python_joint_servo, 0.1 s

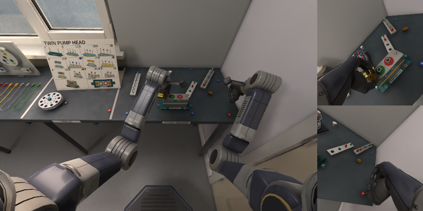R joints 12 35 13 92 -1 -91 -12, 549 -363 128, -1 1 -100, 97 -24 -1, 5, tips 17 32 107, 18 62 108, 6 43 74, -9 40 66, -21 39 59. L joints -25 45 -1 69 -6 -78 11, 602 -40 101, -2 0 -100, -97 26 2, 24, tips 15 -27 125, 24 -66 126, 6 -66 125, -10 -40 60, -22 -40 54. Torso joints 581. Base. Head 0 52. Camera 109 -1 635, 61 0 -79, 0 -100 0
right.servo_j([0.206, 0.614, 0.235, 1.609, -0.015, -1.585, -0.204])
right.gripper.move(0.005)
right.move_thumb(0.017, 0.032, 0.107)
right.move_index(0.018, 0.062, 0.108)
right.move_middle(0.006, 0.043, 0.074)
right.move_ring(-0.009, 0.040, 0.066)
right.move_little(-0.021, 0.039, 0.059)
left.servo_j([-0.444, 0.781, -0.022, 1.196, -0.101, -1.355, 0.194])
left.gripper.move(0.024)
left.move_thumb(0.015, -0.027, 0.125)
left.move_index(0.024, -0.066, 0.126)
left.move_middle(0.006, -0.066, 0.125)
left.move_ring(-0.010, -0.040, 0.060)
left.move_little(-0.022, -0.040, 0.054)
torso.move(0.581)
base.move(0.000, 0.000, 0.000)
head.move(0.001, 0.907)

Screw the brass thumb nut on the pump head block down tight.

right.servo_j([0.206, 0.614, 0.235, 1.607, -0.015, -1.584, -0.204])
right.move_thumb(0.017, 0.033, 0.106)
right.move_little(-0.021, 0.039, 0.060)
left.servo_j([-0.555, 0.838, -0.025, 1.094, -0.429, -1.469, 0.743])
left.move_thumb(0.016, -0.027, 0.125)
left.move_index(0.024, -0.067, 0.126)
left.move_middle(0.006, -0.067, 0.125)
left.move_ring(-0.010, -0.040, 0.062)
left.move_little(-0.022, -0.040, 0.056)
